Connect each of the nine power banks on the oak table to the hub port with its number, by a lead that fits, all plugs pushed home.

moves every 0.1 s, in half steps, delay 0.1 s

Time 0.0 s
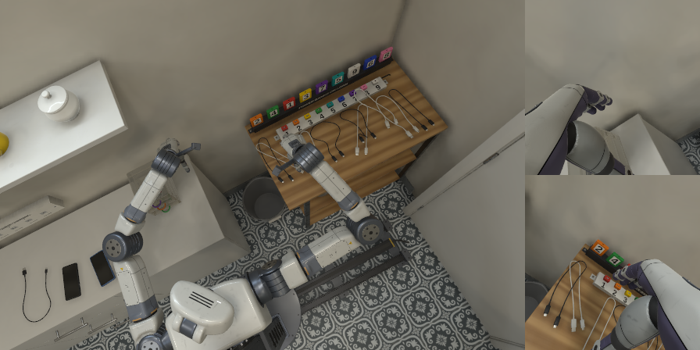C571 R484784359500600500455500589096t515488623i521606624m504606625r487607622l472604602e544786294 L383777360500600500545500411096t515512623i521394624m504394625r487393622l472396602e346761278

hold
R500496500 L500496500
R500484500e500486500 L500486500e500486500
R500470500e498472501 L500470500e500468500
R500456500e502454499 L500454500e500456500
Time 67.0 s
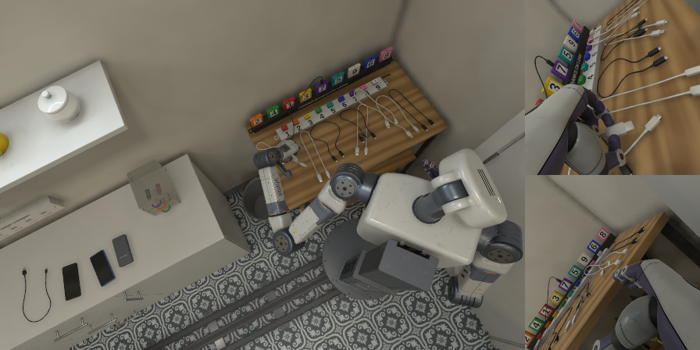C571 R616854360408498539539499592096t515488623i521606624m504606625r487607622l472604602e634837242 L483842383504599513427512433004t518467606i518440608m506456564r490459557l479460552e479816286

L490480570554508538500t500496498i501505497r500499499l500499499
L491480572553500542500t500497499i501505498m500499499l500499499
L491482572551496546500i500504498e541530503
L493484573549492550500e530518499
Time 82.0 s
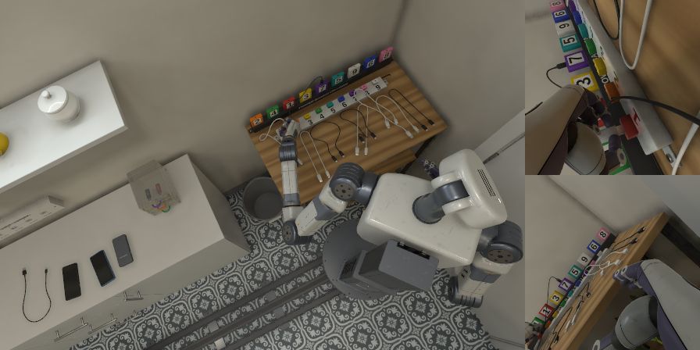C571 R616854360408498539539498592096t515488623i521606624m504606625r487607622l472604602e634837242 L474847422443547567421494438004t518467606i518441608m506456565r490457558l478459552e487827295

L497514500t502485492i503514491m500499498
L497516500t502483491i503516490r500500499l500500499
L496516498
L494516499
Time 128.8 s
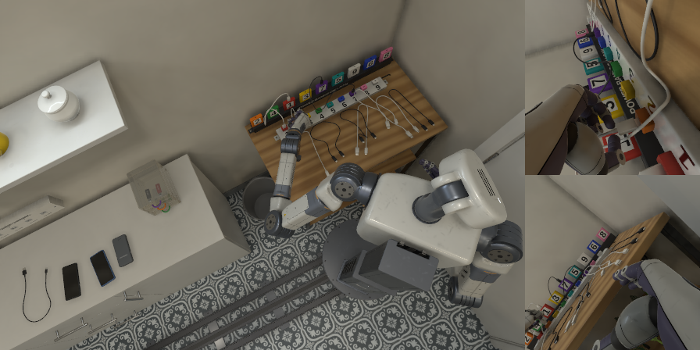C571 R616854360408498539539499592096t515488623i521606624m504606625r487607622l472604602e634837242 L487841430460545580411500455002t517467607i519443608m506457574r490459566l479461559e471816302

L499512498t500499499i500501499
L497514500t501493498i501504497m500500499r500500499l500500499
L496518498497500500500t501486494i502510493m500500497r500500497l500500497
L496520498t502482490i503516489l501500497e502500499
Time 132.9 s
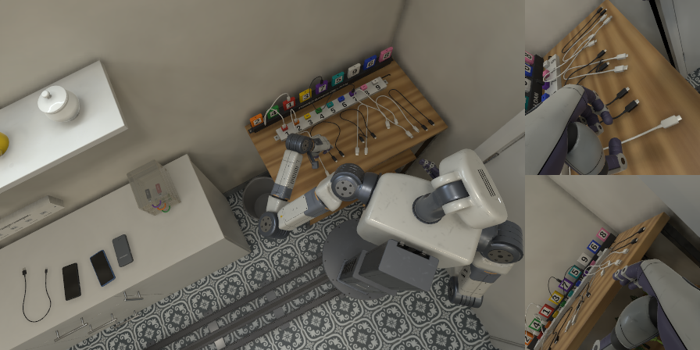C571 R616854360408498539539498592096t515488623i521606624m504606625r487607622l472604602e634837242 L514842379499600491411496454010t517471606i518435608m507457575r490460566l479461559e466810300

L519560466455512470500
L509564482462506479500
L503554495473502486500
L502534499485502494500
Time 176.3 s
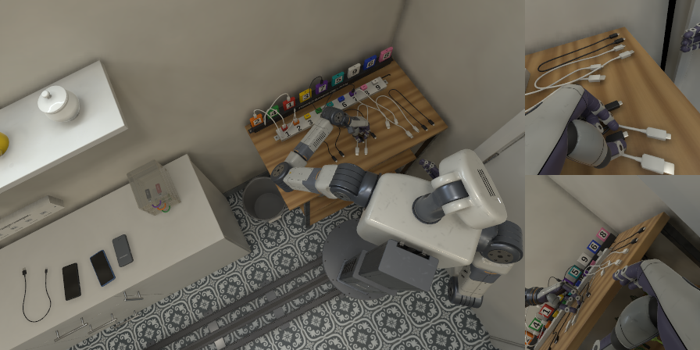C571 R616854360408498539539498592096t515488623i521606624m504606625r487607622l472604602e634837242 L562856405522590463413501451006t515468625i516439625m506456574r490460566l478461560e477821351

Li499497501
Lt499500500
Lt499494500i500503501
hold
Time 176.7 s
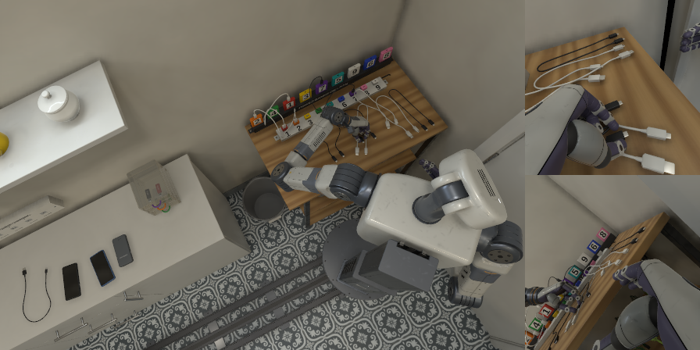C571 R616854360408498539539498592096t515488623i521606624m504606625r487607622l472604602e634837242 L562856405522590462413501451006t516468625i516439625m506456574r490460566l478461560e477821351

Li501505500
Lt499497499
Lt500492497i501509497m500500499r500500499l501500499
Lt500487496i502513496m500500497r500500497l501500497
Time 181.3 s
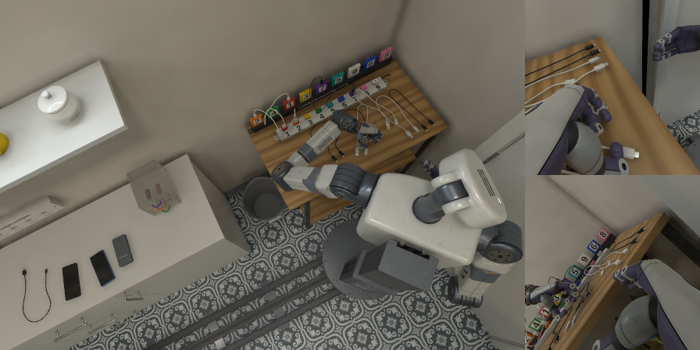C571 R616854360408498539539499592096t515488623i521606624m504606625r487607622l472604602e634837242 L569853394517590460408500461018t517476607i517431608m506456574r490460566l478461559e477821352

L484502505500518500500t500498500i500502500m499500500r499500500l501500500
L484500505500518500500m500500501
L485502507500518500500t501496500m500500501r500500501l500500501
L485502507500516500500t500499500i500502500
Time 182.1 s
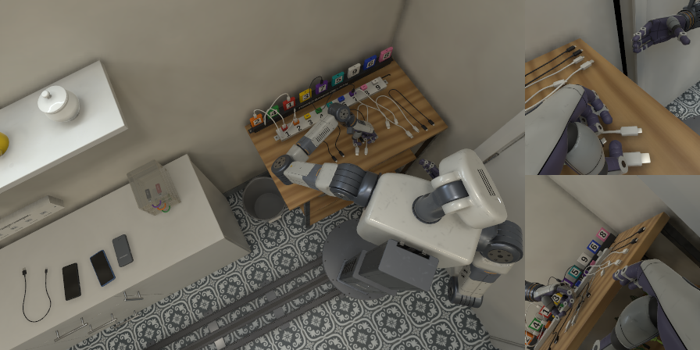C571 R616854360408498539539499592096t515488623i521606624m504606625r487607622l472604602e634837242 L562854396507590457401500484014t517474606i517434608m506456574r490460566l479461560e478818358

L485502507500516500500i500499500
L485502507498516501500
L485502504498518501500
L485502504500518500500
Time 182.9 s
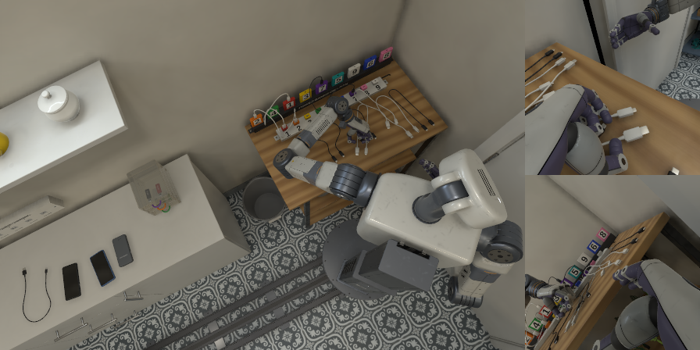C571 R616854360408498539539498592096t515488623i521606624m504606625r487607622l472604602e634837242 L556854398497590456400500507012t518472606i518434607m506456574r490460566l479461560e480816364

hold
hold
L498512478
L495522463500502500500
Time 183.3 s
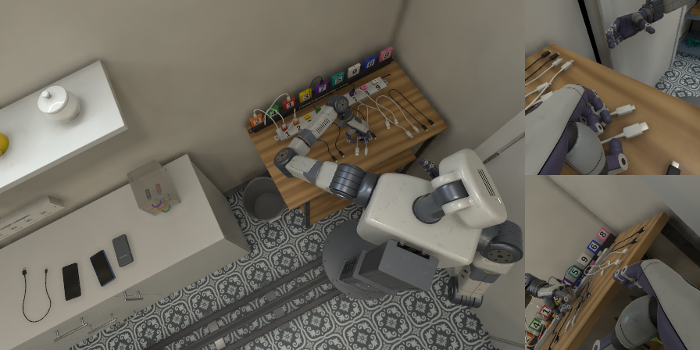C571 R616854360408498539539499592096t515488623i521606624m504606625r487607622l472604602e634837242 L556855398496590456400500509012t518472606i518434607m506456574r490460566l479461560e480816364

L491526464
L486522480
L485522494
L489522499
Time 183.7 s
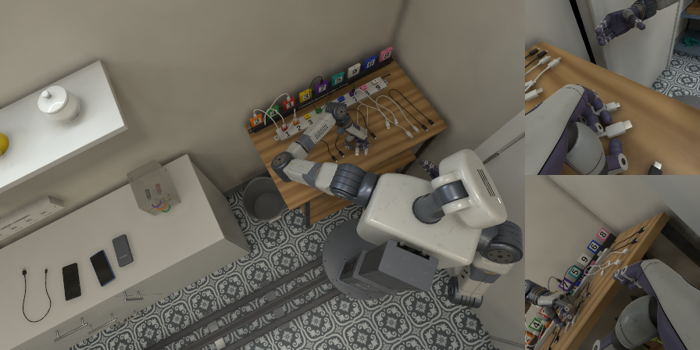C571 R616854360408498539539498592096t515488623i521606624m504606625r487607622l472604602e634837242 L554859392496590456401500510012t518472606i518434607m506456574r490460566l479461560e477816360

L493514501
hold
hold
L497512503
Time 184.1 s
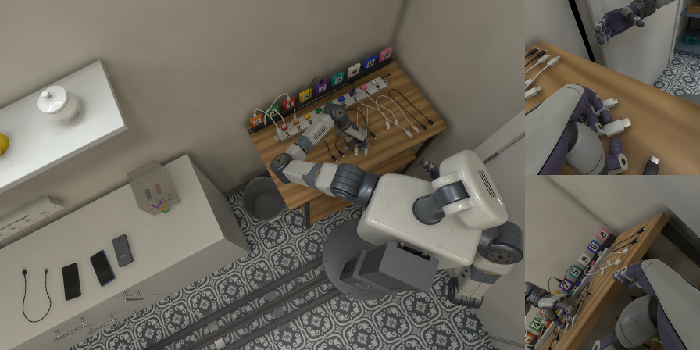C571 R616854360408498539539498592096t515488623i521606624m504606625r487607622l472604602e634837242 L553860392497591458401501511012t518472606i518434607m506456574r490460566l479461560e477816359

hold
L497502503
L497482505
L501472517
L504472533
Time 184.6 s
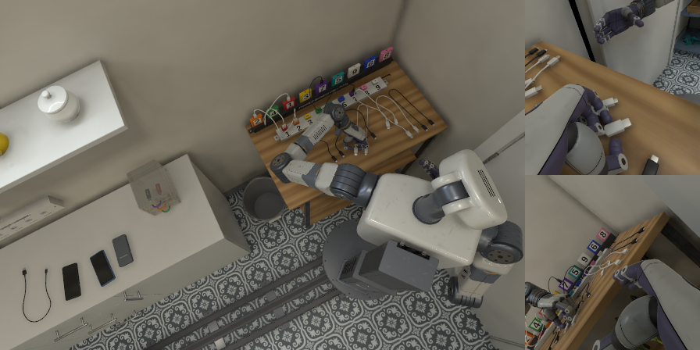C571 R616854360408498539539498592096t515488623i521606624m504606625r487607622l472604602e634837242 L552859393496590457401501510012t518472606i518434607m506456574r490460566l479461560e476816359

L505484535
hold
L501498507
hold
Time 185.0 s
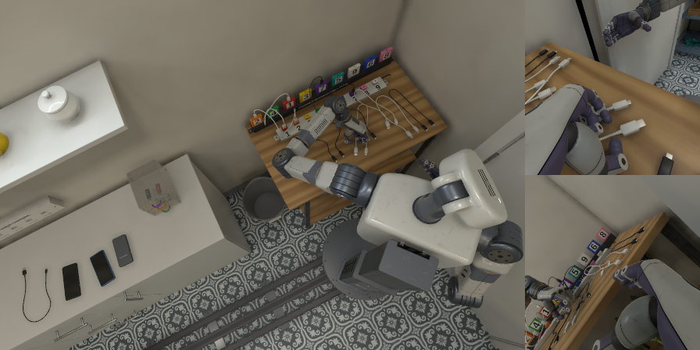C571 R617854360408498539539499592096t515488623i521606624m504606625r487607622l472604602e634837242 L553855398496590456401500510012t518472606i518434607m506456574r490460566l479461560e479815363

hold
L502510480
L502520465
L497524464
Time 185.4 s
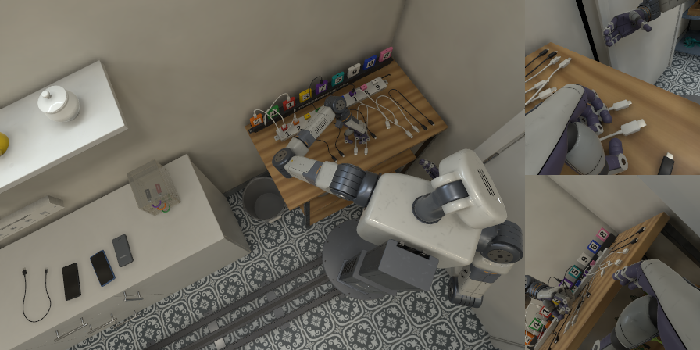C571 R616854360408498539539499592096t515488623i521606624m504606625r487607622l472604602e634837242 L553856397496590456401500510012t518472606i518434607m506456574r490460566l479461560e479815363

L491518479
L489520493
L492520499
L496516501
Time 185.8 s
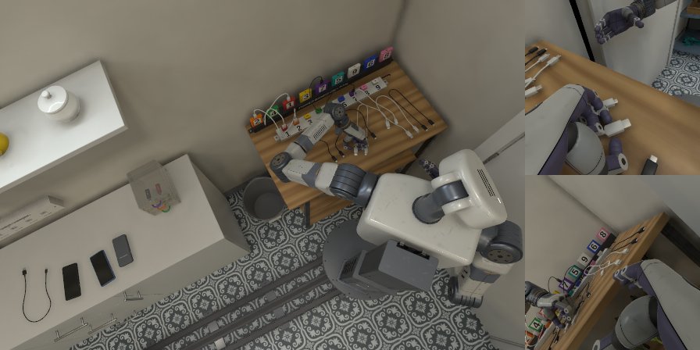C571 R616854360408498539539498592096t515488623i521606624m504606625r487607622l472604602e634837242 L552860392496590456401500510012t518472606i518434607m506456574r490460566l479461560e476816359

hold
Lt499501501i500501501
hold
Li499501501
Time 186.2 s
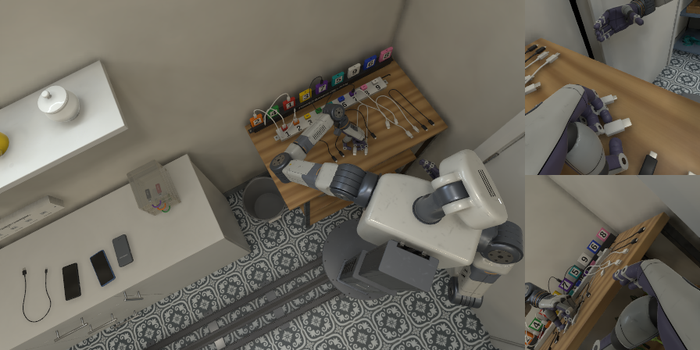C571 R616854360408498539539498592096t515488623i521606624m504606625r487607622l472604602e634837242 L552861393496590457401500510012t518472606i518433607m506456574r490460566l479461560e476816359

Lt499496501i500504501
hold
L497508500i500505500
Lt499497500i500505500
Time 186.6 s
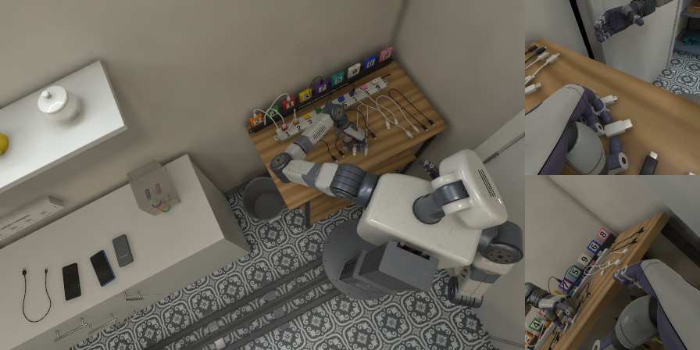C571 R616854360408498539539498592096t515488623i521606624m504606625r487607622l472604602e634837242 L552861393496590457401500510009t518470606i518436608m506456574r490460566l479461560e476816359

Li500505500
Lt499501500
Li500500501
Lt499498499i500502499m500500499r500500499l500500499
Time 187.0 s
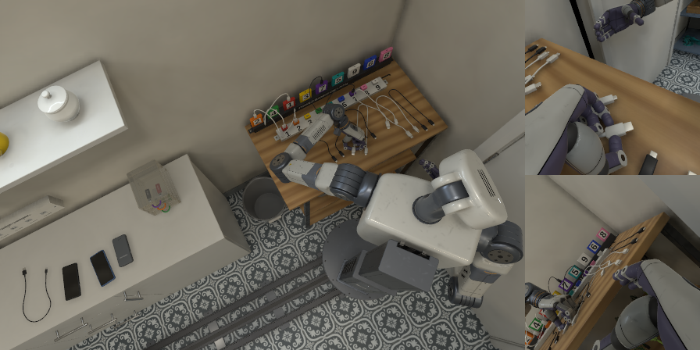C571 R616854360408498539539498592096t515488623i521606624m504606625r487607622l472604602e634837242 L552861393496590457401500510006t519469606i518440607m506456574r490460566l479461560e476816359

Lt500495498i501504498m500500497r500500497l500500497
Lt500493497i501506497l501500497
Lm500500497r500500497
Lt500494498i501507498m500500497r500500497l501499497
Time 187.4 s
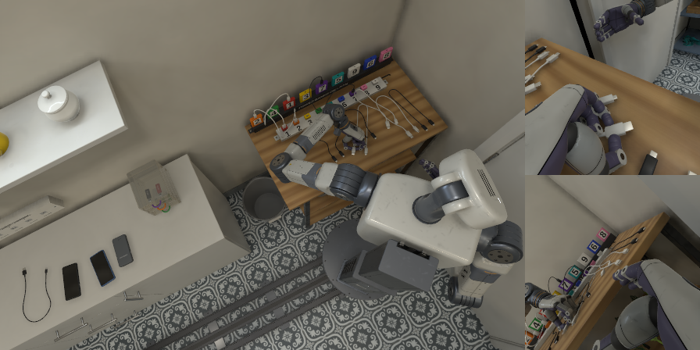C571 R616854360408498539539498592096t515488623i521606624m504606625r487607622l472604602e634837242 L552861393496590457401500510004t519467605i518440606m506456572r490460564l479461557e476816359

L499492498501498502500m500500497r500500497
L497470500m500500497r500500497
L495444509513494503500t500496498i501506497m500500497r500500497l500500498
L489424524529490507500t500498499i501503498m500500497l500500498
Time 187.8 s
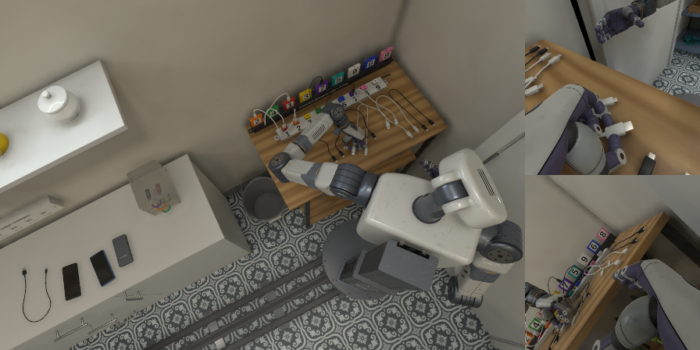C571 R616854360408498539539499592096t515488623i521606624m504606625r487607622l472604602e634837242 L551859392496590457400500509004t518467606i518441607m506456568r490460561l479460555e475815359

L482424535546484512500i500503499m500500497r500499498
L478440546553482514500m500499498l500499499e458456490
L475458554555480514500t499499499
L472472561557480516500r499498499
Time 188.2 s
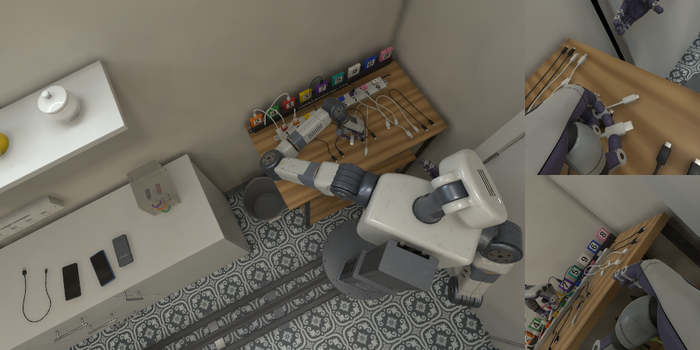C571 R616854360408498539539498592096t515488623i521606624m504606625r487607622l472604602e634837242 L548845401491599486400491497004t519467606i518440608m506456565r491459558l479459552e467806358

L472478564557480516500
L472480564558480514500
L472480564558480514500i501504498m500500501
L472480564560480516500e498518473
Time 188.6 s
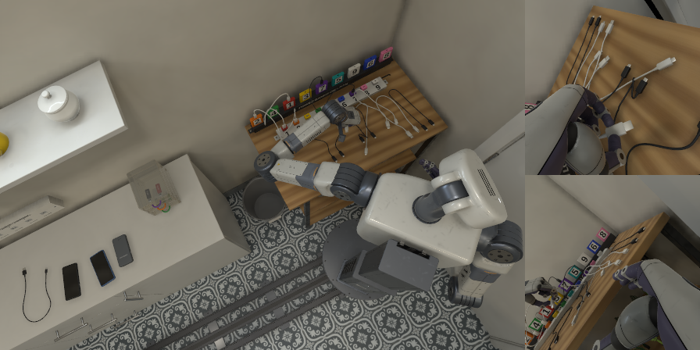C571 R616854360408498539539499592096t515488623i521606624m504606625r487607622l472604602e634837242 L542840415481596522403486478004t518467606i518440608m506455564r490458557l479459552e462801355

L473482566560480516500t500498499i501505497m500500499
L473484566560480516500t500497499r500500499l500500499
L472486567560480516500t500496498i501506496
L473490566558480514500t500495498m500500499r500499499
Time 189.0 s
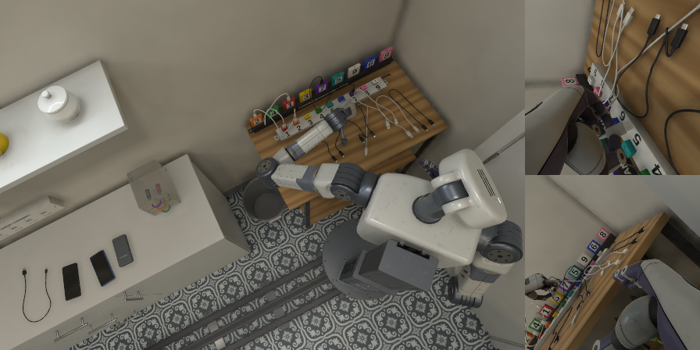C571 R616854360408498539539499592096t515488623i521606624m504606625r487607622l472604602e634837242 L536835430466577554409489460004t518467606i518440608m506455564r490458557l478459552e463806350

L472504567555480514500t500494497i501507496r500499499l500499499
L470522568553480514500
L471536562547484513500t500493497i501508497
L476542550536488512500
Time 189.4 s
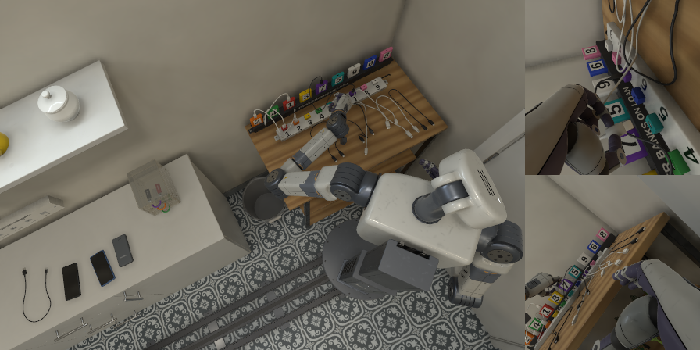C571 R616854360408498539539499592096t515488623i521606624m504606625r487607622l472604602e634837242 L529836444452550572416498445004t518467606i518441607m506455563r490457556l478458551e471818343

L485536533522492508500
L494520515511496504500
Lt500494497i501506497
Lt500496498i501504498
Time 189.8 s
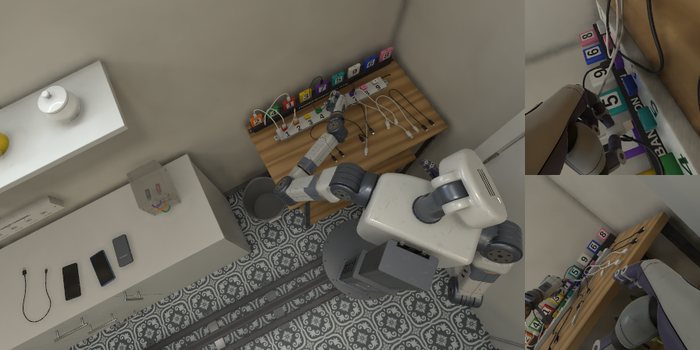C571 R616854360408498539539499592096t515488623i521606624m504606625r487607622l472604602e634837242 L527840449447537576419502442004t518467606i518441608m506455563r490457556l478458551e479827337

Lm500500501r500500501l501501501
L500502500
Lr500501501
hold
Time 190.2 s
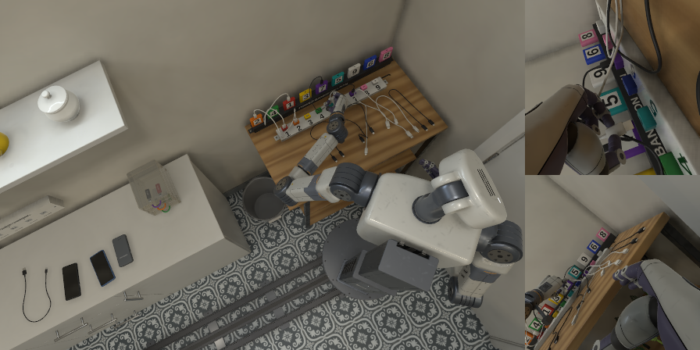C571 R616854360408498539539499592096t515488623i521606624m504606625r487607622l472604602e634837242 L527840449447537576419502442004t518467606i518441608m506455564r490457557l478459551e479827337

hold
hold
L501504502503492503500
L501508502505486506500
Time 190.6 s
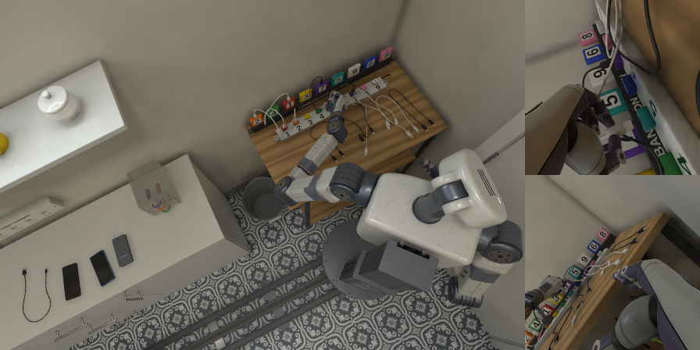C571 R616854360408498539539499592096t515488623i521606624m504606625r487607622l472604602e634837242 L527840449446537576419502441004t518467606i518441608m506455564r490458557l479459552e479827337

L501510507505482509500
L497508513504484507500
L491506520
L490502519501496502500
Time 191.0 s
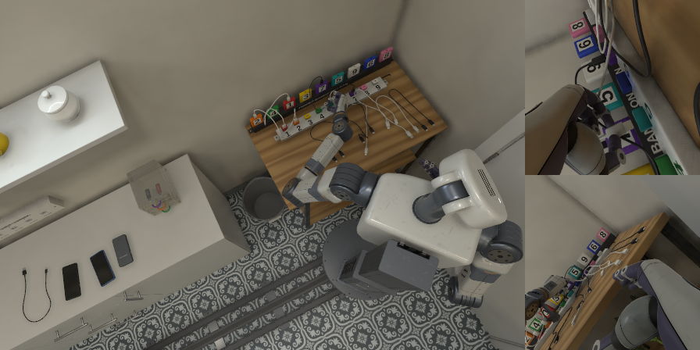C571 R616854360408498539539499592096t515488623i521606624m504606625r487607622l472604602e634837242 L526842451437532570426500433004t518467606i518441608m506455564r490458557l479459552e487832337

L498500501
L510500481
L512500477
hold
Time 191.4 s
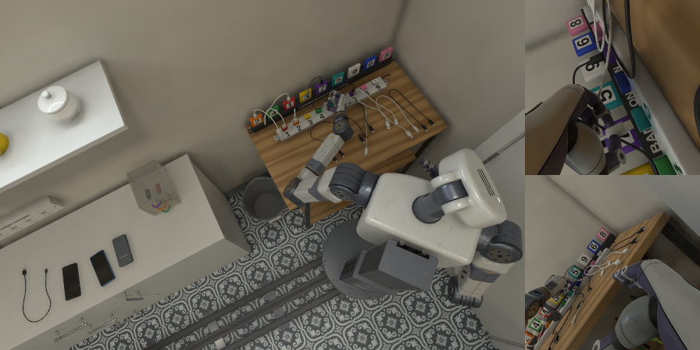C571 R616854360408498539539499592096t515488623i521606624m504606625r487607622l472604602e634837242 L526842450436532570426500432004t518467606i518441608m506455564r490458557l479459552e488833337

hold
hold
hold
L500502500
L502504499
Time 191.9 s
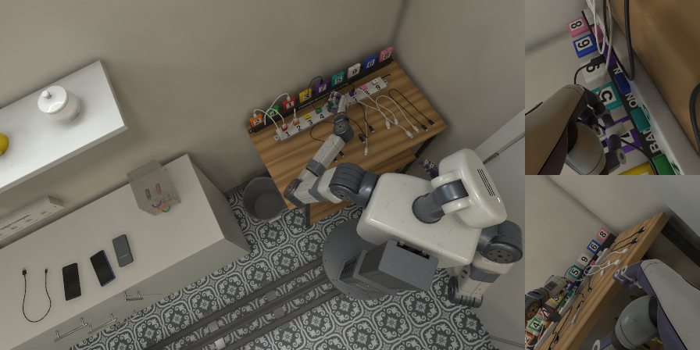C571 R616854360408498539539499592096t515488623i521606624m504606625r487607622l472604602e634837242 L526842450436532570426500432004t518467606i518441608m506455564r490458557l479459552e489833336

L500506500
hold
hold
hold
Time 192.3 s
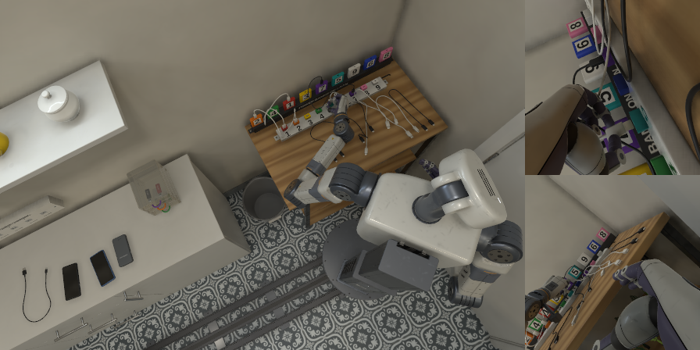C571 R616854360408498539539499592096t515488623i521606624m504606625r487607622l472604602e634837242 L527843450436532570426500432004t518467606i518441608m506455564r490458557l479459552e489833336

L502500499
hold
L502502499
L500506500
L500508500
L500506500
L500504500
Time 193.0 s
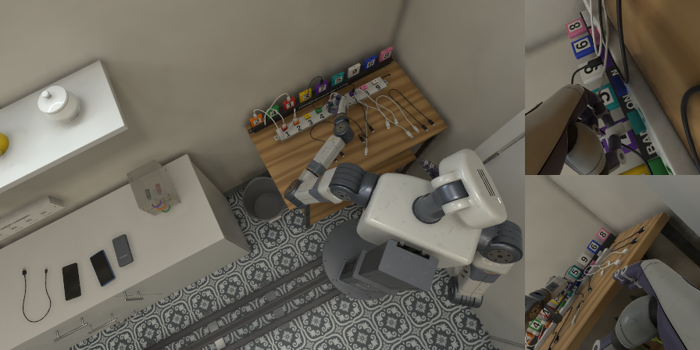C571 R616854360408498539539498592096t515488623i521606624m504606625r487607622l472604602e634837242 L527844450436532570426500432004t518467606i518441608m506455564r490458557l479459552e489833336

hold
hold
Li501505497m500500501l500500501
Lt500495498i501506497m500500499l500499500
Lt501491496i502510495m500500501l500500501
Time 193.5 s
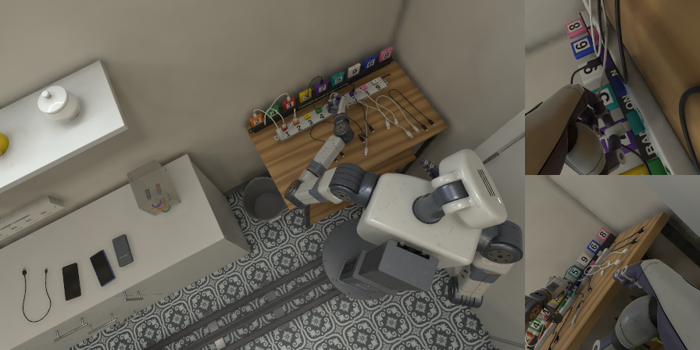C571 R616854360408498539539498592096t515488623i521606624m504606625r487607622l472604602e634837242 L527844449436532570426500432004t518467606i518441608m506455564r490458557l479459552e489833335

Lt501486493i502514492m500500499
L500504500t502483491i503517490r500499499l500500499
L499508498t502483490
L497510497t502483491i496517488
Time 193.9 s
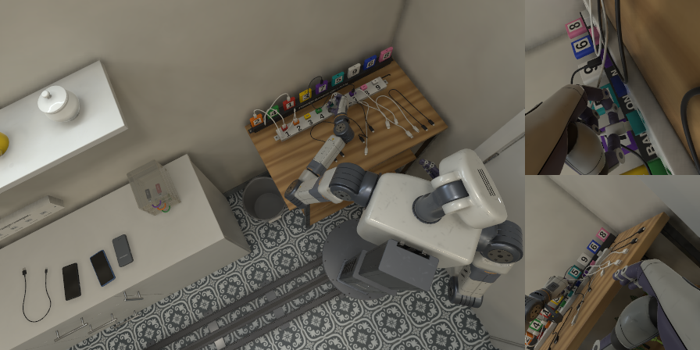C571 R616854360408498539539499592096t515488623i521606624m504606625r487607622l472604602e634837242 L527844450436532570427500432003t516466606i523441609m506455564r490457557l478459552e489833336

L499510498i501517488m500500499
L500512500
L499514498
L497514500
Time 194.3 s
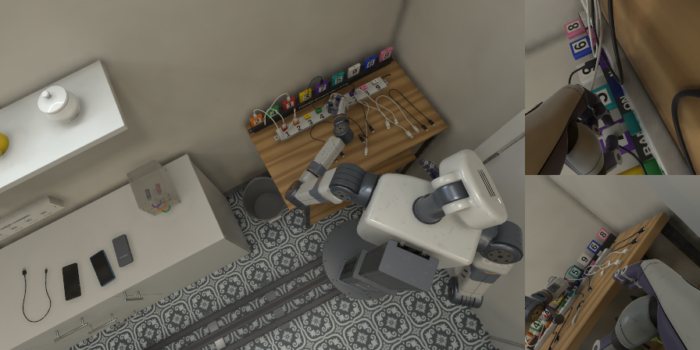C571 R616854360408498539539498592096t515488623i521606624m504606625r487607622l472604602e634837242 L527845449436531570426501432002t514465606i518442608m506455563r490457556l478458551e490834335

L497518500
L497516500
hold
hold
